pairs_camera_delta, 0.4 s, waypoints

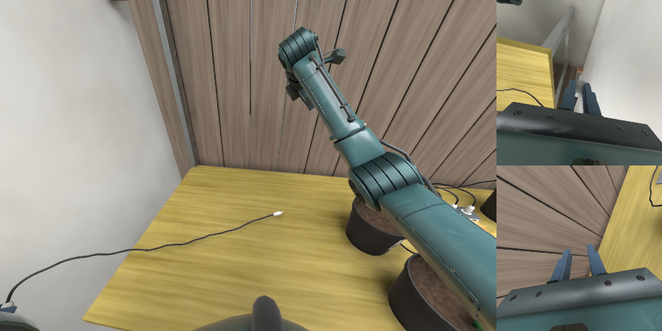R 189 -203 527, 43 16 89, 41 84 -35, 30. L -507 300 337, 6 50 86, -99 -9 12, 14. Base. Camera 546, 0 -82 -57

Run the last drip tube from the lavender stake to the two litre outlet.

R: position x=-36 y=+140 z=+37 rotation rx=-2.9 ry=+0.4 rz=-4.8 | L: position x=+0 y=+0 z=+0 grip=-14
